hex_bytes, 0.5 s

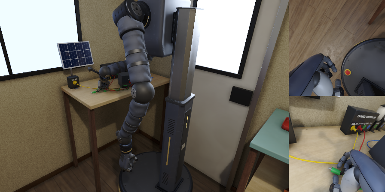R -317 523 1265, -34 94 3, 7 0 100, 12, tips 18 28 106, 18 66 108, 6 44 74, -10 40 66, -21 39 60. L -36 786 797, 61 74 28, 63 -66 41, 10, tips 17 -29 106, 17 -65 108, 6 -43 74, -10 -40 66, -21 -39 60. Base. Camera 1319, 1 40 92, 100 -3 0

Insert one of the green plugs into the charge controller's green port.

7F280281E800800800F8C80683D7F780D7A57FD800800800800800800800800800800800800800800800E40800800800800800800800800800800800800800800800800800800
